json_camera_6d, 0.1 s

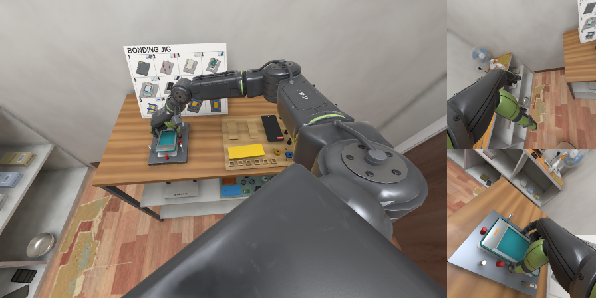R -232 -57 667, -1 56 83, -100 6 -5, 50, tips 15 1 125, 15 89 126, 6 45 63, -10 43 56, -22 42 50. L -522 45 94, 0 56 83, 60 67 -45, 96, tips 15 12 123, 21 -106 124, 4 -106 125, -13 -107 122, -28 -104 102. Base. Head -37 56. Camera 582, 0 -55 -83
{"right": {"position": [-0.232, -0.057, 0.667], "rotation": [0.073, 0.827, -0.557, -0.997, 0.056, -0.048], "gripper": 0.050, "thumb": [0.015, 0.001, 0.125], "index": [0.015, 0.089, 0.126], "middle": [0.006, 0.045, 0.063], "ring": [-0.010, 0.043, 0.056], "little": [-0.022, 0.042, 0.050]}, "left": {"position": [-0.522, 0.045, 0.094], "rotation": [0.803, -0.495, 0.331, 0.596, 0.667, -0.447], "gripper": 0.096, "thumb": [0.015, 0.012, 0.123], "index": [0.021, -0.106, 0.124], "middle": [0.004, -0.106, 0.125], "ring": [-0.013, -0.107, 0.122], "little": [-0.028, -0.104, 0.102]}, "base": [0.000, 0.000, 0.000], "head": [-0.638, 0.981]}

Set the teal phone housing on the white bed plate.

{"right": {"position": [-0.232, -0.056, 0.668], "rotation": [0.073, 0.841, -0.536, -0.997, 0.058, -0.045], "gripper": 0.035, "thumb": [0.015, 0.011, 0.124], "index": [0.015, 0.080, 0.126], "middle": [0.006, 0.044, 0.064], "ring": [-0.010, 0.043, 0.056], "little": [-0.021, 0.041, 0.051]}, "left": {"position": [-0.522, 0.045, 0.094], "rotation": [0.803, -0.495, 0.331, 0.596, 0.668, -0.447], "gripper": 0.096, "thumb": [0.015, 0.012, 0.123], "index": [0.021, -0.106, 0.124], "middle": [0.004, -0.106, 0.125], "ring": [-0.013, -0.107, 0.122], "little": [-0.028, -0.104, 0.102]}, "base": [0.000, 0.000, 0.000], "head": [-0.637, 0.981]}
